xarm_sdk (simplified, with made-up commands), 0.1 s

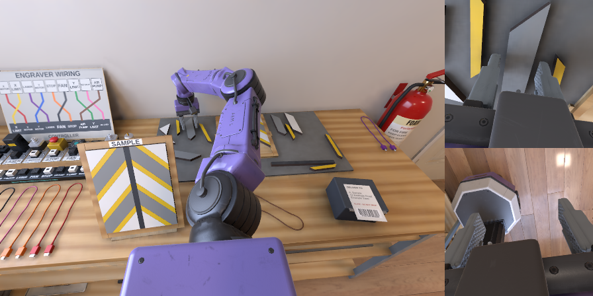R 377 -312 146, 0 0 -100, 0 -100 0, 94. L -39 791 34, 0 -1 -100, 99 17 0, 46. Base. Head 86 45. Camera 56 82 593, 5 71 -71, 100 -7 0
right.set_servo_cartesian([377.0, -311.9, 146.1, 180.0, 0.0, 0.0])
right.set_gripper_position(850)
left.set_servo_cartesian([-39.2, 791.3, 34.1, -179.9, 0.3, 99.8])
left.set_gripper_position(413)
base.move(0.0, 0.0, 0.0)
head.move(86.0, 45.0)

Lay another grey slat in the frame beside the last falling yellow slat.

right.set_servo_cartesian([377.0, -312.0, 146.0, 180.0, 0.0, 0.0])
left.set_servo_cartesian([-39.2, 791.4, 28.8, -179.9, 0.3, 99.9])
